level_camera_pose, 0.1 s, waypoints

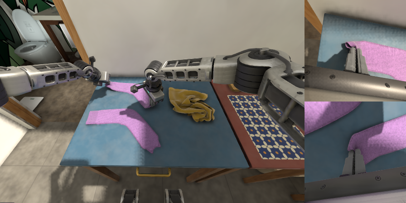R -1 463 376, -4 100 7, -49 -8 87, 2. L -272 460 543, 12 82 56, 99 -7 -11, 2. Base. Head 0 50. Camera 620, 0 77 64, 100 0 0
R500616344496600507451492587002 L432615386512582556599493489002 B500500500 E500500

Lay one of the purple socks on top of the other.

R500606339497600506451493587001 L432605380511582556599493490001 B501500500
